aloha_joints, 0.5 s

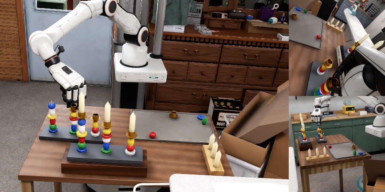R joints 40 49 61 9 97 -139, 641 -315 167, 0 2 -100, 51 86 2, 9, tips 17 45 176, 25 86 178, 10 63 99, -14 59 88, -31 58 79. Torso joints 536. Camera 1935 -220 874, -88 14 -45, 12 99 8
[0.698, 0.856, 1.059, 0.149, 1.688, -2.420, 0.06, 0.017, 0.045, 0.176, 0.025, 0.086, 0.178, 0.010, 0.063, 0.099, -0.014, 0.059, 0.088, -0.031, 0.058, 0.079, 0.536]

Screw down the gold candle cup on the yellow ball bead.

[0.698, 0.857, 1.059, 0.149, 1.686, -2.420, 0.11, 0.014, 0.041, 0.176, 0.029, 0.090, 0.178, 0.010, 0.063, 0.098, -0.014, 0.059, 0.088, -0.030, 0.058, 0.079, 0.536]
